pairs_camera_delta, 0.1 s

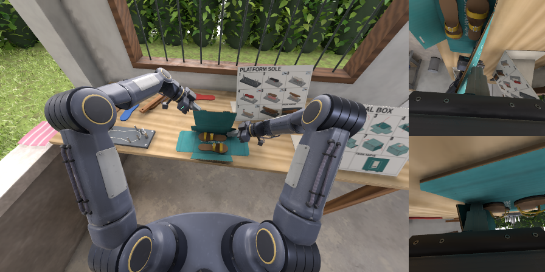R 138 -10 804, -74 14 66, -39 72 -58, 0. L -11 -109 676, 70 46 54, 3 -78 63, 0. Base. Head 0 51. Camera 633, 0 -63 -77

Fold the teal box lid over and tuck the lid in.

R: position x=+0 y=+8 z=+7 rotation rx=-0.8 ry=+1.0 rz=-0.8 grip=+1 | L: position x=+6 y=+26 z=-14 rotation rx=-0.6 ry=-3.2 rz=+3.2 grip=+1 | base forward=+0 left=+0 turn_left=+0.0 | head pan=-0.1 tilt=+0.0
